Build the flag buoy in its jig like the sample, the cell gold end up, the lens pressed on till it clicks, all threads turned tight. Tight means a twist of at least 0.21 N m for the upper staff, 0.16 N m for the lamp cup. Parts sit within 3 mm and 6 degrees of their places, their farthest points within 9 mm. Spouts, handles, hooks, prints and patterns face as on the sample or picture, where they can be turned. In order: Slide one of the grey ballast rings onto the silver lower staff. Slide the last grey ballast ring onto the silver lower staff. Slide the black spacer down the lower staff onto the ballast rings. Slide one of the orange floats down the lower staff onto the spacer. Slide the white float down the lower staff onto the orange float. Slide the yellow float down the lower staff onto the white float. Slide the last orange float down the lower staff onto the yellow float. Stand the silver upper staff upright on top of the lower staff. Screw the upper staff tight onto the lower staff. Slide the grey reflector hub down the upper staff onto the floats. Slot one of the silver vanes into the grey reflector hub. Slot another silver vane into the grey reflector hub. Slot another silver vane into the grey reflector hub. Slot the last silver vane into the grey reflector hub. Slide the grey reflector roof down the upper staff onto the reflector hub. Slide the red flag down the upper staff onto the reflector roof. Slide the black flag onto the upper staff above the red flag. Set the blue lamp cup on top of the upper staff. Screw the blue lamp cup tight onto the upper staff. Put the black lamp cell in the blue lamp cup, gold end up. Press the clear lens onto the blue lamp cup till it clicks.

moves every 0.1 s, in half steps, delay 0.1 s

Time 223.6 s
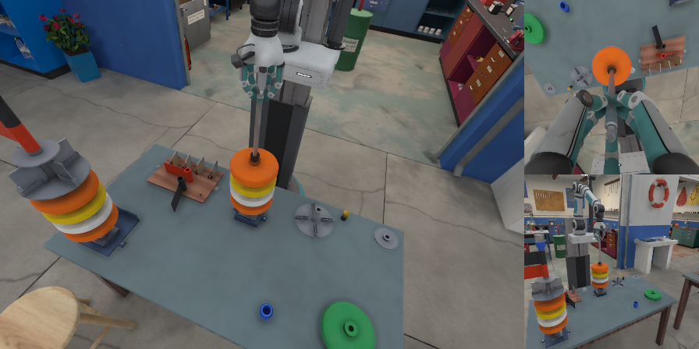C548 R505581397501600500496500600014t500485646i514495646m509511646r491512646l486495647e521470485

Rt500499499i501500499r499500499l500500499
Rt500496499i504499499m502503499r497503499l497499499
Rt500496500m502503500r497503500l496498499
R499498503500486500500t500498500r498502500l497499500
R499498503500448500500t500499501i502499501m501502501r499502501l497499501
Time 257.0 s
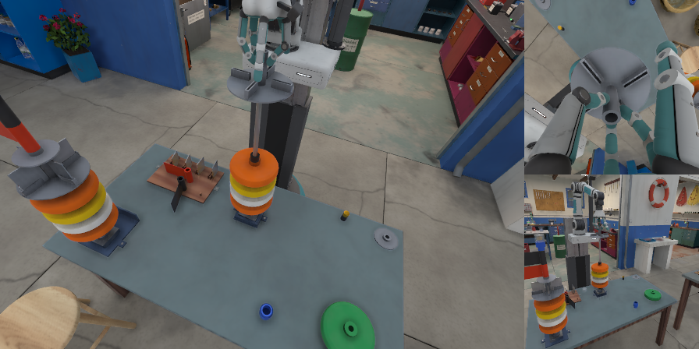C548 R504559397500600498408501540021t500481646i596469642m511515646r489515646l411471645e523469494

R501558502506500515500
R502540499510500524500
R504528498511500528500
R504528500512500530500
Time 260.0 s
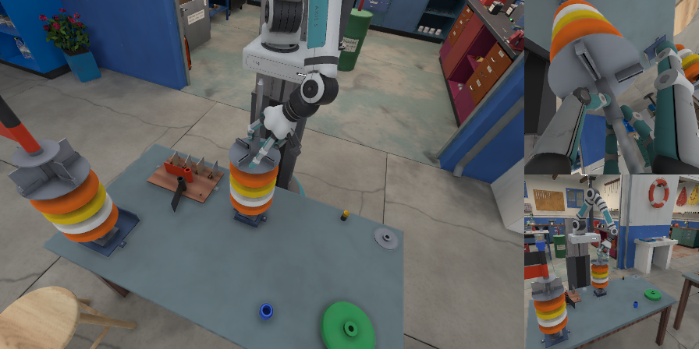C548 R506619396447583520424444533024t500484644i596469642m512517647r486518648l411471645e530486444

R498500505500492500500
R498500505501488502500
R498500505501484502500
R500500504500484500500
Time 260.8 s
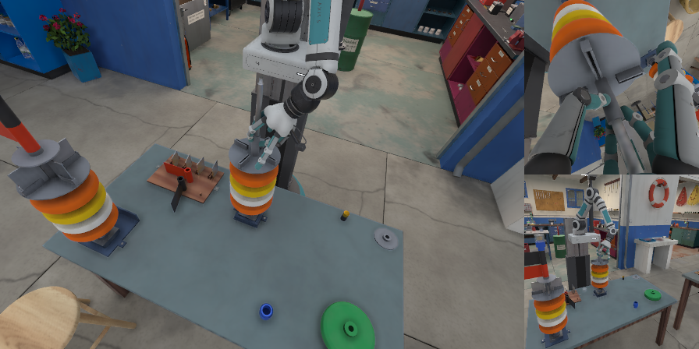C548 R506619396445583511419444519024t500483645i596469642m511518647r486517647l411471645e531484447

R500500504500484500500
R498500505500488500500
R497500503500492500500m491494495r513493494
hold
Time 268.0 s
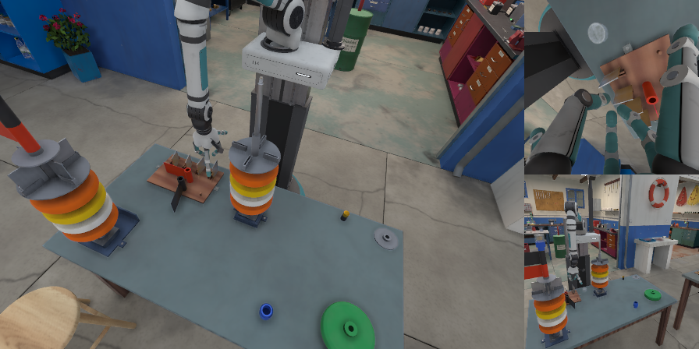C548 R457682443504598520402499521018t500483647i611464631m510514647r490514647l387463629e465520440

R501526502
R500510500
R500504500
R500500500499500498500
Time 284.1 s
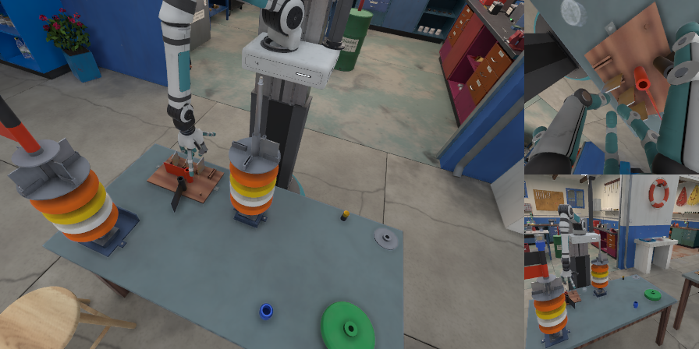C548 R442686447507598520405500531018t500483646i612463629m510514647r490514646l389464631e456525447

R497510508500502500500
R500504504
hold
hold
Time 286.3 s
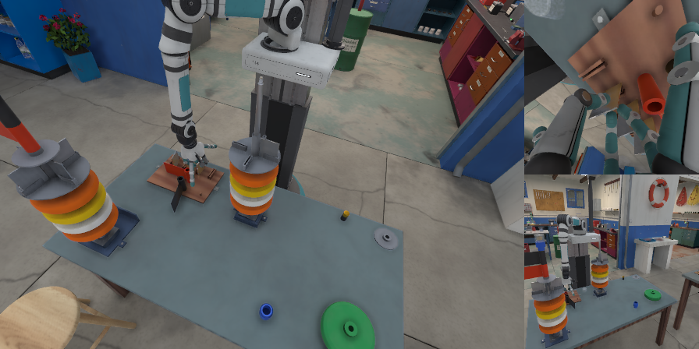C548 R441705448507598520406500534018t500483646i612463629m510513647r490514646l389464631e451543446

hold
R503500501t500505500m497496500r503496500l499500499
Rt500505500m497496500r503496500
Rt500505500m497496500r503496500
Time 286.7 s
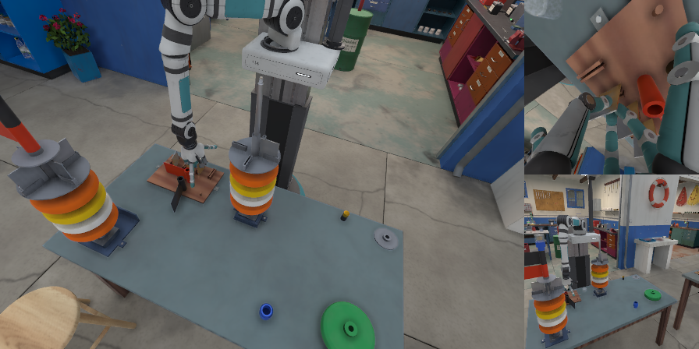C548 R441706448507598519406500534008t500489647i612463629m507509647r492511647l388464630e450544446

R501500502t500505500m496495502r504495500
Rt500500499m498498501r505494501
Rt500502499m497496498r505494501
R501496502t500505497i499501501m495494495r504496495l499500499
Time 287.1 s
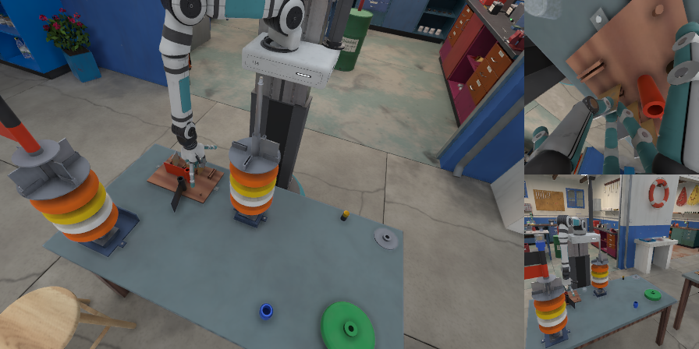C548 R441706448507598519406500534003t500491647i612463629m506507650r493508650l389464631e450544446

R501486502t500509495i495502504m493492493r506494492l502501502
R502472499t500511494i494502505m492491493r506493491l505502504
R505454496i494502505l507502505
R509440490i494502505r506493494l506502505
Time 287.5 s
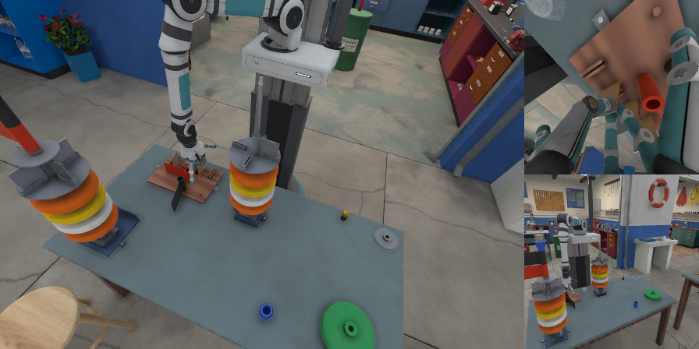C548 R441702448507598519406500534001t500492647i608465633m506506648r494507647l393466635e451541446

R520428470i494502505l506502504
R531422450502502499500i494502504l506502504
R535418438t500509495i494502504l505501504
R533418434503502501500i493502504l506502504
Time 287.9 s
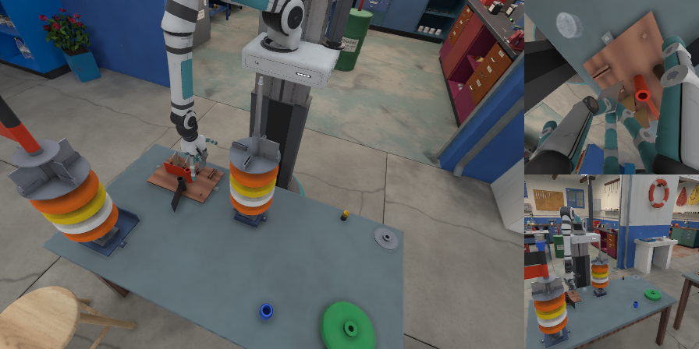C548 R446687440507598520406500534001t500492647i600467639m506506648r494507647l401468640e457528443

R529418434i493502504l505501503
R526418433i493502504l502500501
R526420431502502499500i494502503l501500500
R526420431
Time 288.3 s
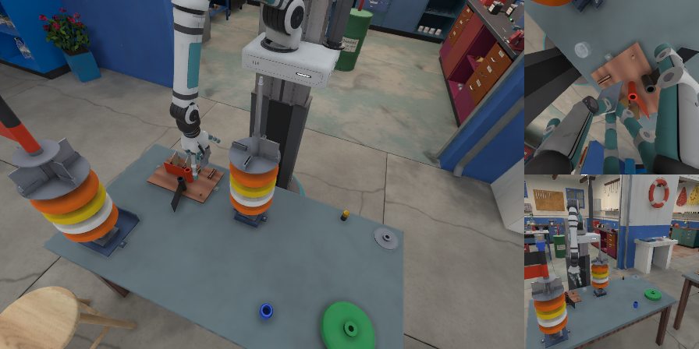C548 R452669426506598521406498535001t500492647i593470643m506506648r493507647l405469643e470514439

R523418430l502501501
R524418432l503501501
R524418432502502499500
R524418432l503501501
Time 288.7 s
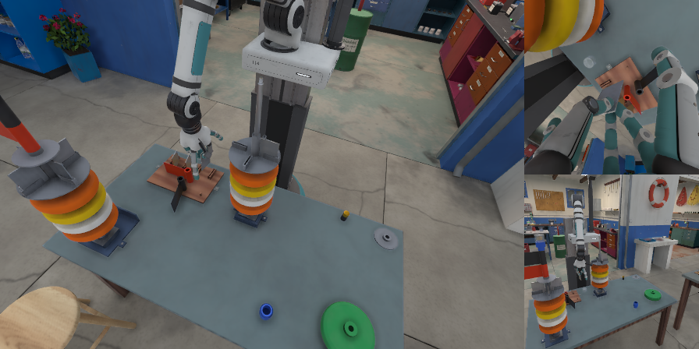C548 R457652411506597522407498535001t500492647i590471644m506506648r493507647l408470644e481504438

R526420431502502499500
R525422429
R528426426502502499500
R530428425
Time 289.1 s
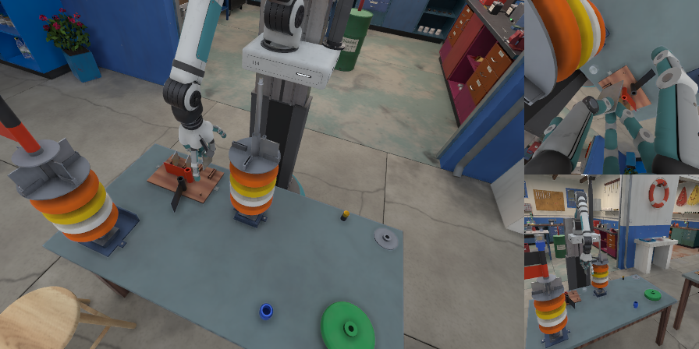C548 R463635395506597523407497537001t500492647i590471644m506506648r493507647l410471644e490497439

R533434422
R534438419502500499500
R541442422502502499500
R552444427
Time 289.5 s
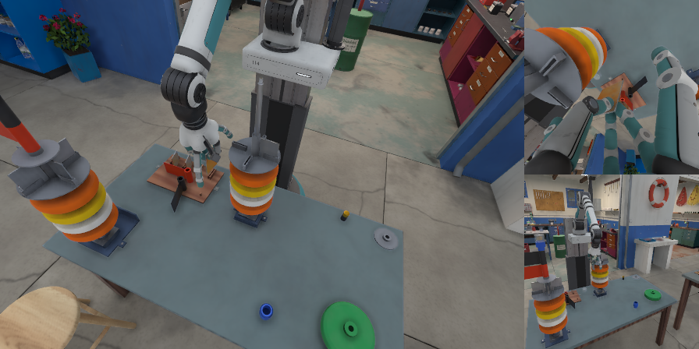C548 R470622378507597524407497537001t500492647i590471644m506506648r493507647l410471644e497497436

R568446446502502499500
R582450473
R582464514501502502500
R574478547
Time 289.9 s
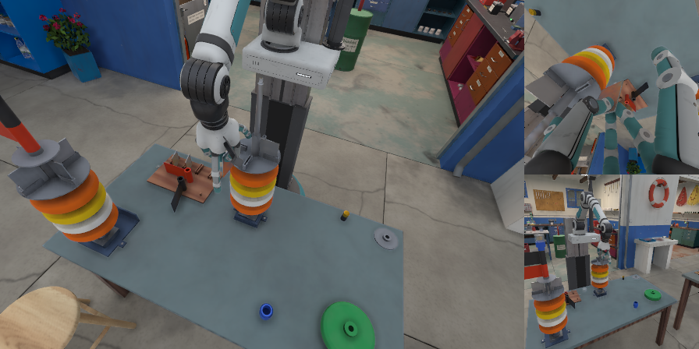C548 R485611368507596525408496538001t500492647i590471644m506506648r493507647l410471644e504496434

R554488558502500499500t500510494m494491494l501501501
R535494553
R517500536
R509500522
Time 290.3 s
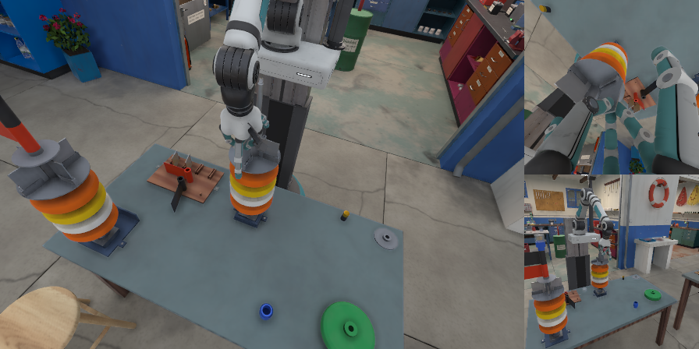C548 R496609379506596526408495538001t500492647i590471645m506506648r494507647l411471645e510488441

R505498513
hold
hold
R499498503
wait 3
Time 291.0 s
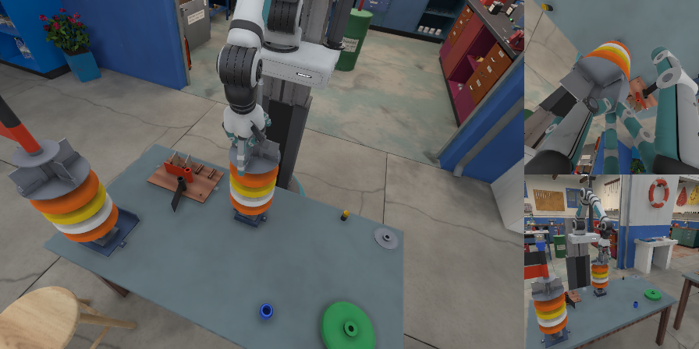C548 R497609380506596526408496538001t500492647i590471645m506506648r494507647l411471645e511487443

hold
hold
R498498505
R496498506
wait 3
R499498503504502498500m495491495
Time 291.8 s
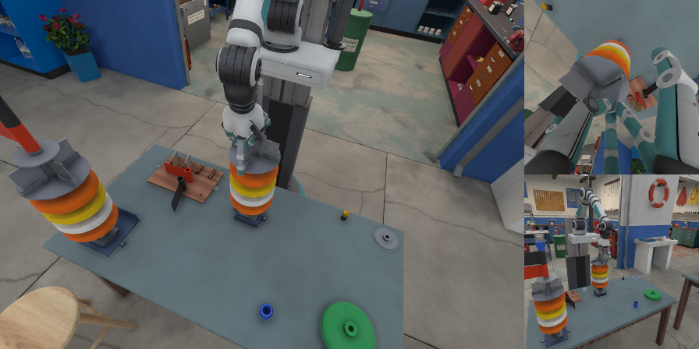C548 R497609381506596526408496538001t500492647i590471645m506506648r494507647l411471645e511487443

R498498501506504500500
R498500501510504498500
R498500501512504497500
R496498502508502499500
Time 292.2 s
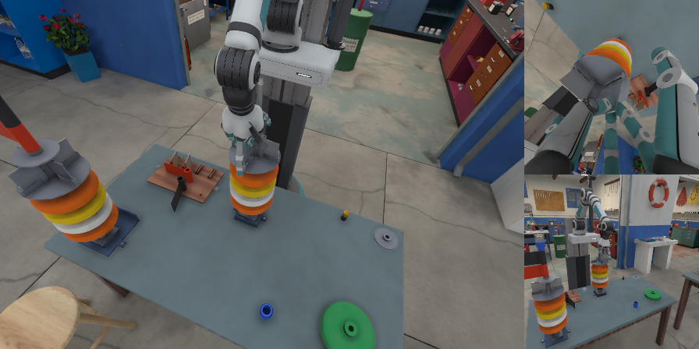C548 R497609381508595531409495540001t500492647i590471645m506506649r494507647l411471645e510488441

R497498503504502500500
hold
R499498503502500499500
hold
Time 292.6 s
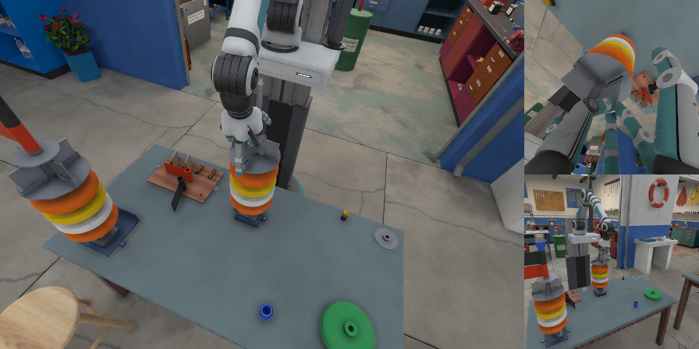C548 R497609381509593535409493541001t500492647i590471644m506506649r494507647l411471645e510490439

hold
hold
hold
hold
R500504504
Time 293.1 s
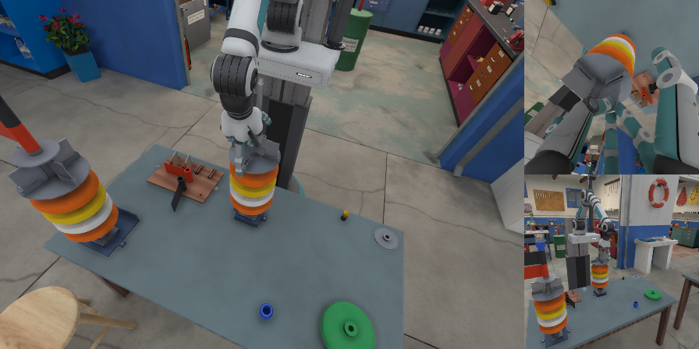C548 R497609381509593535409493541001t500492647i590471645m506506649r494507647l411471645e510490439

R503510507500502500500
R503514507
R502514506501500502500
R502514504
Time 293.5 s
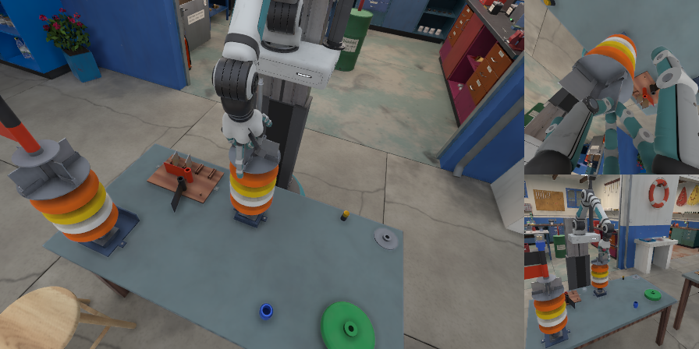C548 R497612381509593535409493542001t500492647i590471645m506506649r494507647l411471645e510491438

R502514504500500500500
R500514504
R497514503
R499512503
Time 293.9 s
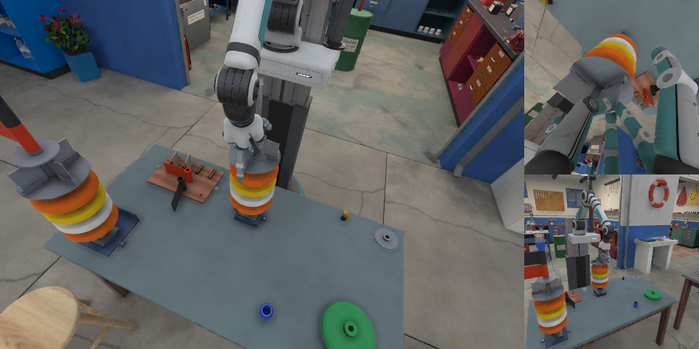C548 R498615382509593536409492542001t500492647i590471645m506506649r494507647l411471645e510492437

R499510503
R499506503
R499504503
Rt500509495r507492494
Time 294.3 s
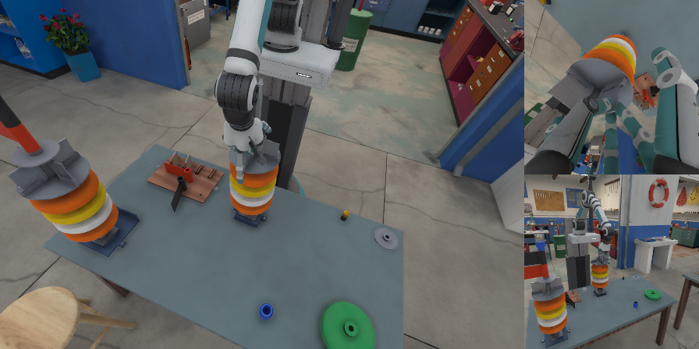C548 R498618382509593536409492542001t500492647i590471645m506506649r494507647l411471645e509493436

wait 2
Rt500505497m497495497r503496497
Rt500501500m499500500r500501500
Rt500499500m500501499
Rm501501499r500501500
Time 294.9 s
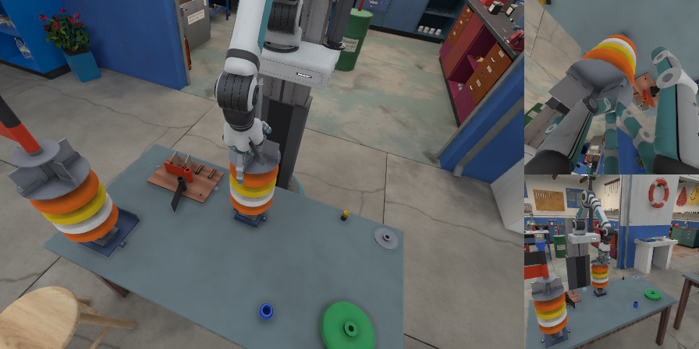C548 R498618382509593536409492542003t500491647i590471645m506507649r493508647l411471645e509494435

Rt500499499r500500499
R499496503t500499499m501501499r500501499
R499484503t500495500i501500499m503504500r498503500l498499499
R498470501t500492500i511496494m504507499r496506500l488496493
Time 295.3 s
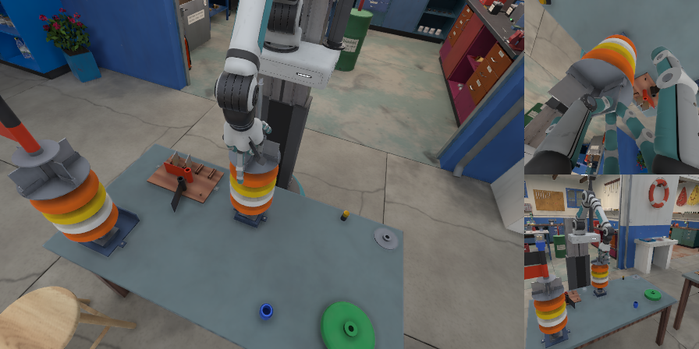C548 R498617382509593536409492542006t500489647i590471645m508508648r492509647l411471645e509493435

R492456492498500501500t500494500i516495490m503506499r497505500l484495490
R486450476496498502500m501503499r499503500l485495490
R468472448494496502500i510497493l488496491
R448502431492496501500i507498495l492497493
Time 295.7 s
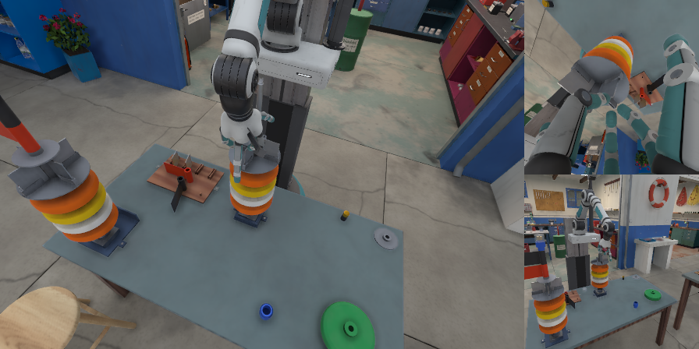C548 R494609375507594533409492541018t500483647i606466635m510513647r490514647l393466634e509492437

R426524442490494502500i506498496l495498495
R412532469486492504500i505498496l497499497
R409538510484492504500
R414544544484492504500
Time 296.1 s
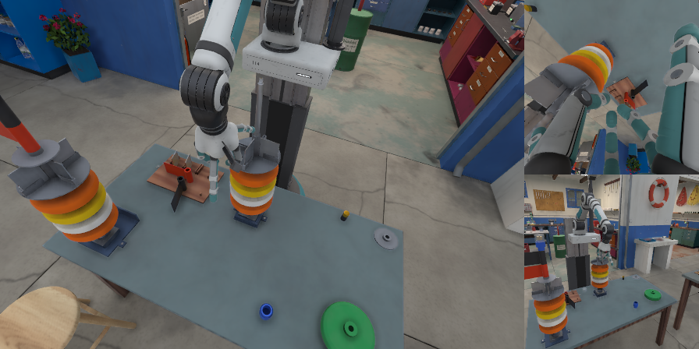C548 R480614367505596527407494537018t500483647i612463630m510513646r490514647l388464630e504498432

R426546567486492504500
R434546577488494503500
R440548581490494502500
R443548582491494504500l499500500
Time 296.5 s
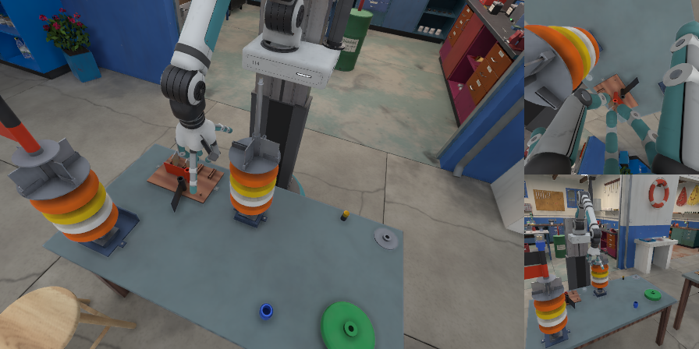C548 R463626382501598517406496533018t500483647i613463629m510513646r490514647l388464629e495495439

R444548584491494504500
R444548584490494502500
R443550582490494502500
R444550579490494502500
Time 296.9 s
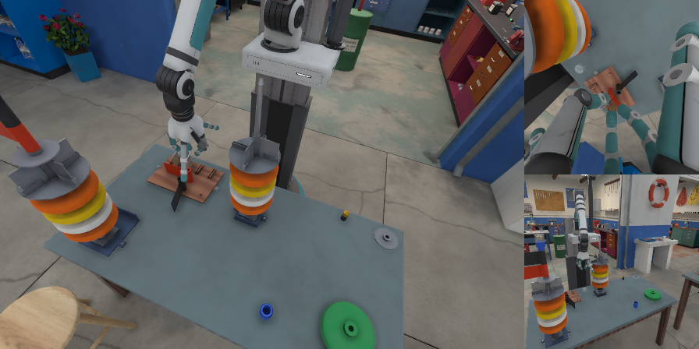C548 R452636397500599511404496529018t500483647i613463629m510513646r490514647l387464629e489494443

R444552579490496502500
R442552580490496502500
R442552580490494502500
R444550579490494502500
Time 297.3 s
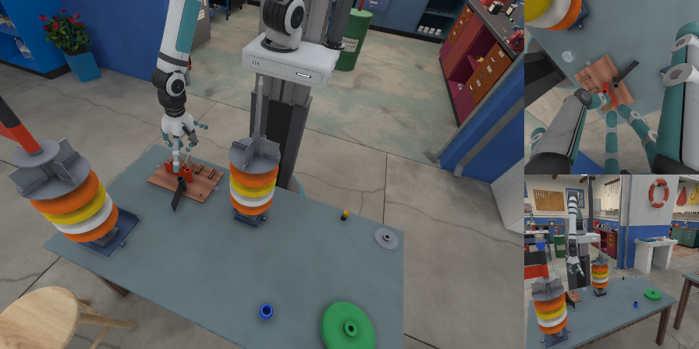C548 R440647413498600503403498526018t500483647i613463629m510513646r490514647l387464629e479496448

R444552579490494502500
R444552579490494502500
R447552580490494502500
R449552582490494502500
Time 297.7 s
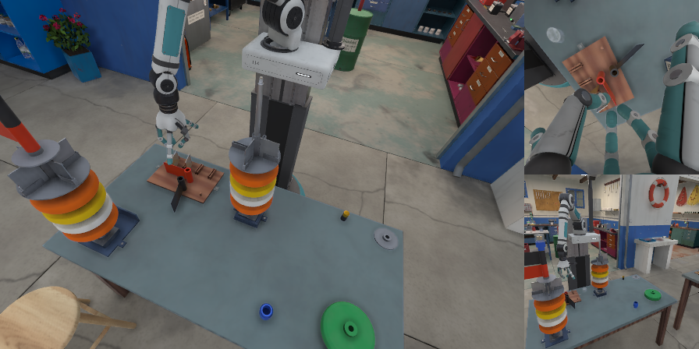C548 R428658430498600496402499522018t500483647i613463629m510513646r490514647l387464629e466502455

R449554582490494502500
R451556581492494501500
R458560582492494501500
R465562582490494502500
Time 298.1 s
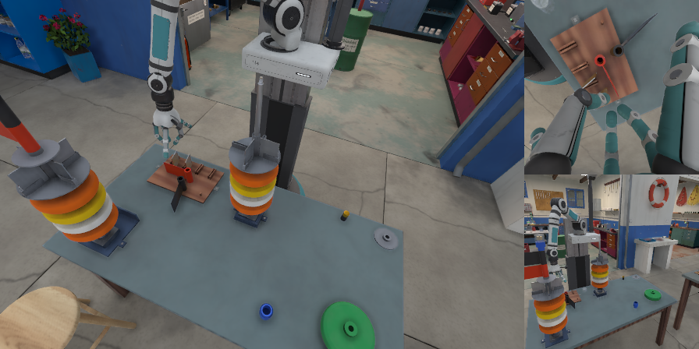C548 R417671447498599489402500518018t500483647i613463629m510513646r490514647l387464629e453511466

R472562579490494502500
R480560573492494501500
R490550560494496502500
R497538545494496502500
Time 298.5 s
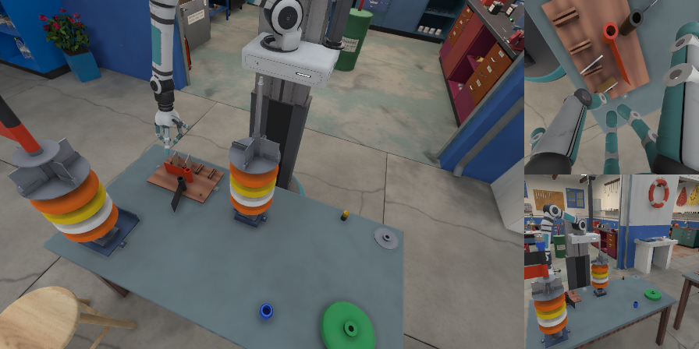C548 R411684463498598482401501514018t500483647i613463629m510513646r490514647l387464629e443524478

R501524528
R500514515498498501500
R500506506
R502500504
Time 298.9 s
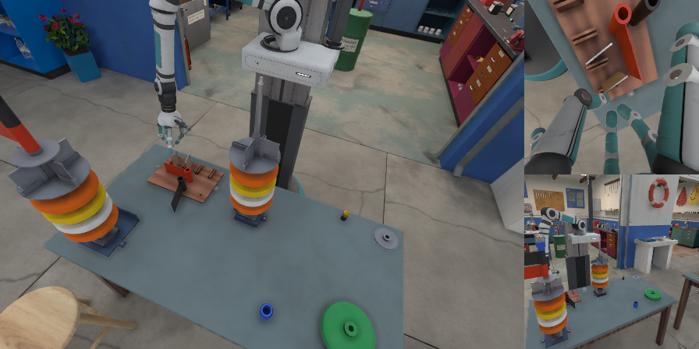C548 R410689468498598479401500513018t500483647i613463629m510513646r490514647l387464629e439530484

R503498501
hold
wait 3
R506498498
hold
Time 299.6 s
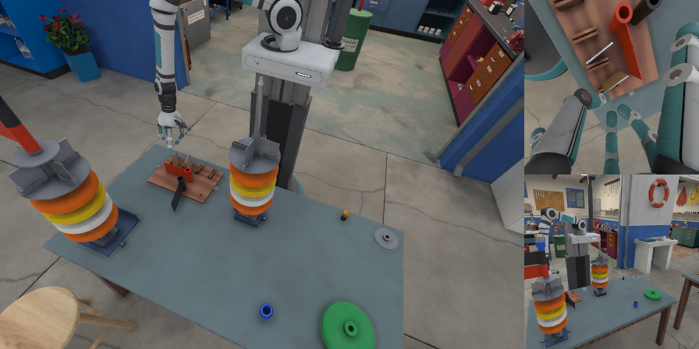C548 R410689468498598479401500513018t500483647i613463629m510513646r490514647l387464629e439530485

hold
hold
B500503500
R503498501 B500514500
B501530500
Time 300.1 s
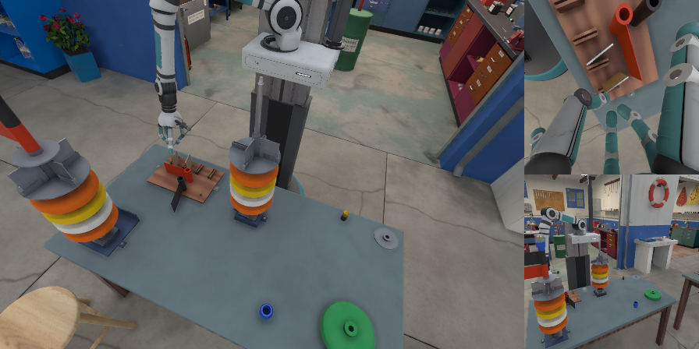C548 R411689468498598479401500513018t500483647i613463629m510513646r490514647l387464629e440530484

B502541500
B502543500
B501533500
B500516500
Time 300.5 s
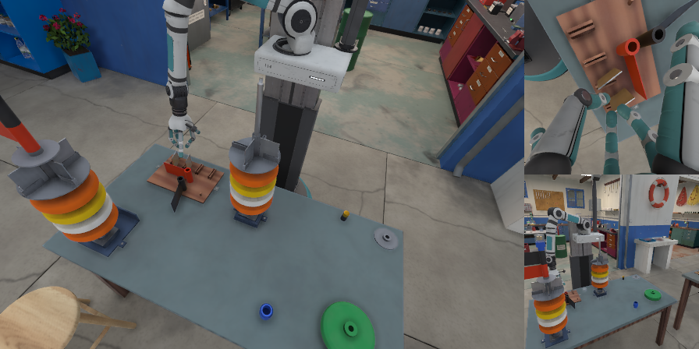C548 R428689461497598480401500513018t500483647i613463629m510513646r490514647l387464629e456530477

hold
hold
hold
hold
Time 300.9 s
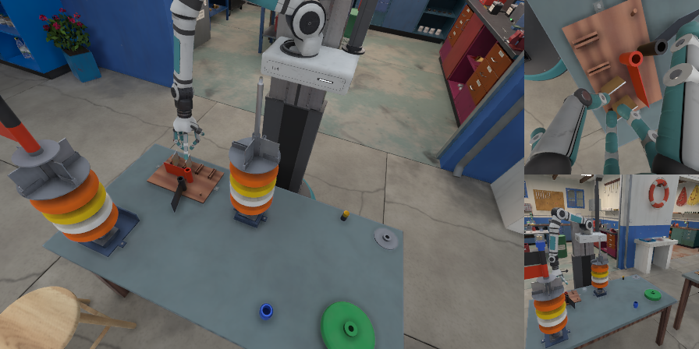C548 R428690461498598479401500513018t500483647i613463629m510513646r490514647l387464629e457530477

hold
hold
hold
hold
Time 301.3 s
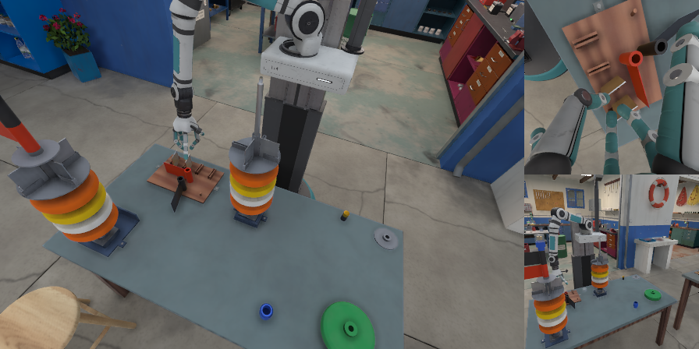C548 R429689460498598480401500513018t500483647i613463629m510513646r490514647l387464629e457530477

hold
R501498502
hold
R501500502
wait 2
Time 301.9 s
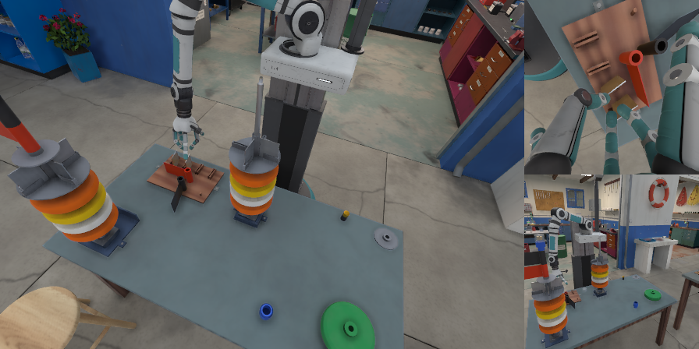C548 R428689461498598479401500513018t500483647i613463629m510513646r490514647l387464629e457530477

hold
R501508502
R502522504
R500532504
R499536503
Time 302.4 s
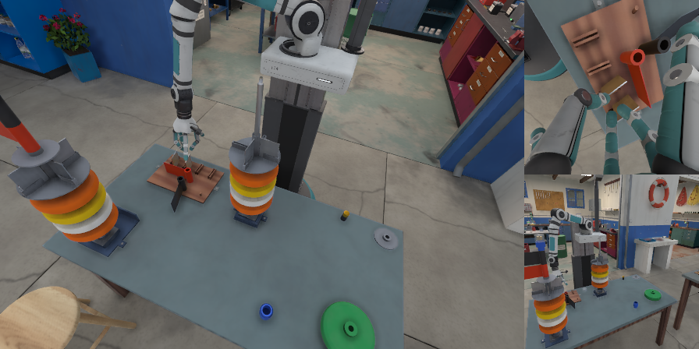C548 R428692461498598479401501513018t500483647i613463629m510513646r490514647l387464629e456532477

R501536502
R501532502499500503500
R501530502
R503530501
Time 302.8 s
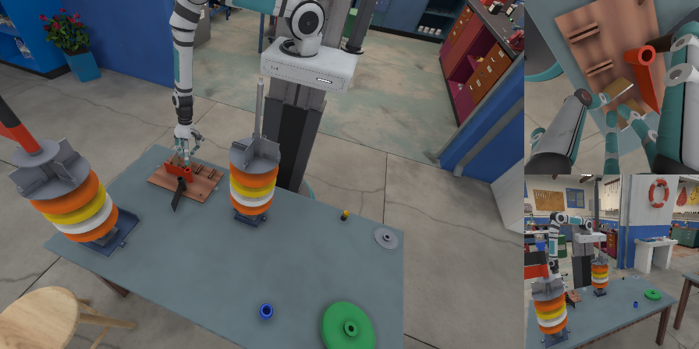C548 R428700461498598479401500513018t500483647i613463629m510513646r490514647l387464629e454540477

R502524499
R500514500t500502500m499499500r501499500
R502508499t500505500m497496500r503496500
Rt500505500
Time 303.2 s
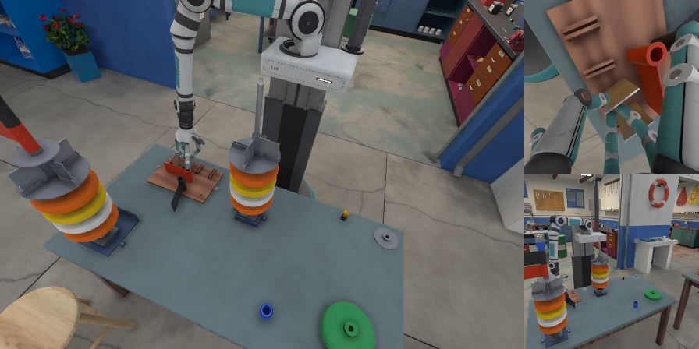C548 R428705461497598479401500513018t500483647i613463629m510513647r490514647l387464629e453545477

Rt500505500m497496500r503496500
R501498502t500505500m496496500r503495500
Rt500505500m496496500r503495500
Rt500505500m496495501r505494501
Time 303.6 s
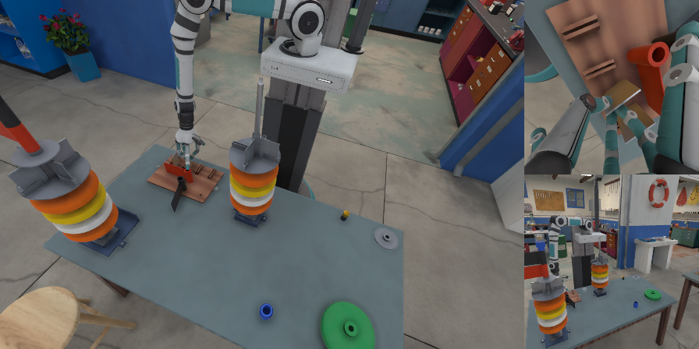C548 R428706461497598479401500513007t500489647i613463629m507509647r493509647l387464629e453545477

Rt500501499m495495501
Rt500504497i499501501m496496496r504496496l501500501
R502496499t500508494i496502504m494494492r506494492l504501504
R502484499t500510494i493502506m494494492r507493492l507502506
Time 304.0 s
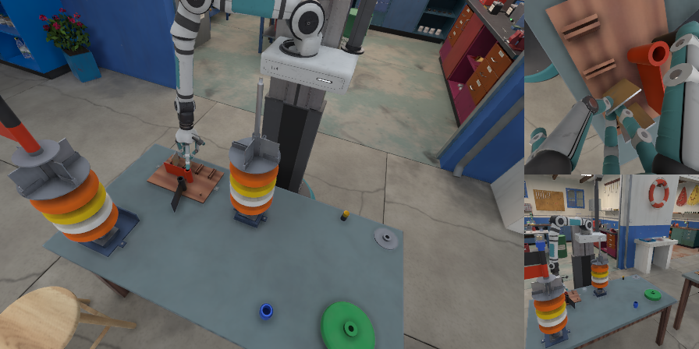C548 R428706462497598479401500513002t500491647i613463629m506506650r493506650l387464629e453545477

R503470501t500508495l507502506
R505452502500498500500t500507496i494502505r506493494l506502505
R509436501500494500500i494502505l506502505
R522418495500484500500i494502505l506502505
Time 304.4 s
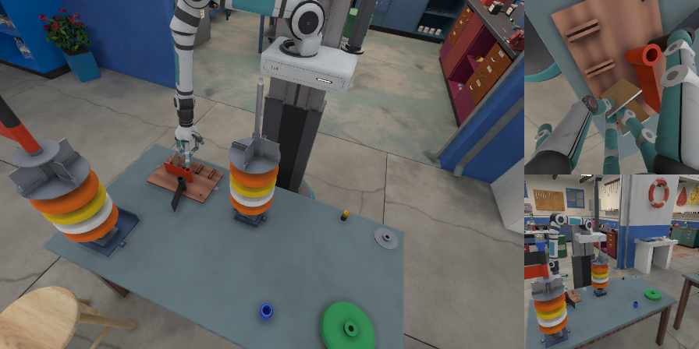C548 R428700462497598479401500512001t500493646i606466635m506507647r494507647l395466636e454540478

R537406491500472500500
R546400481498466501500
R548402469498466501500
R550408460498468501500
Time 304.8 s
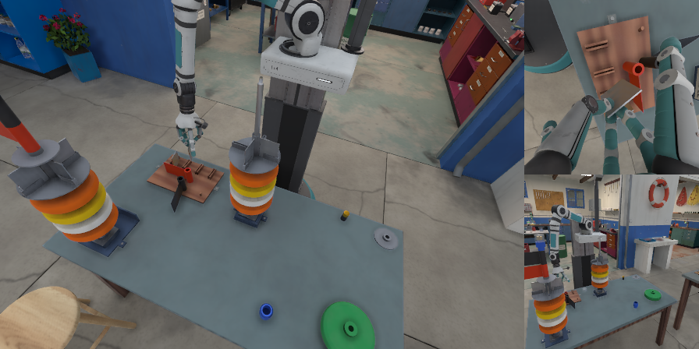C548 R434681459500598478400499495002t500493646i600467640m506507647r494507647l400468640e460522476

R551412455497468499500
R552412453497468499500
R552412453497468499500
R553414450497468499500
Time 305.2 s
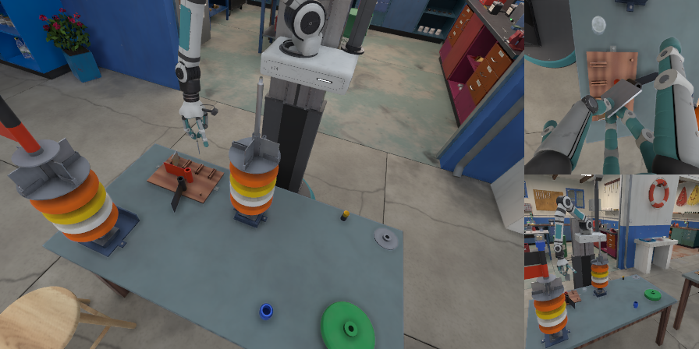C548 R445662450505597478404498471002t500493646i600468640m506507647r494507647l400468640e472504471

R553416450498468501500
R553416450498468501500
R553414450497468499500
R552412453497466499500
